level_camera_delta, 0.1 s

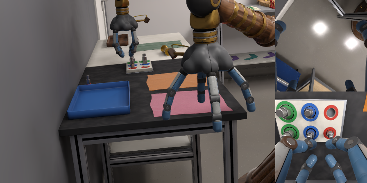R -87 364 1900, -1 100 0, -68 0 -73, 36, tips 0 -28 179, 28 0 178, 0 28 179, -28 0 179. L 151 363 1004, 0 100 0, -2 0 100, 195, tips 0 110 179, 110 0 179, 0 -110 179, -110 0 179. Base. Camera 1255, -3 28 96, 100 9 0

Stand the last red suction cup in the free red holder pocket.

R471500458500500503501t500501500i500500500m500500499r500500500 L499501500500500500500 B500500500
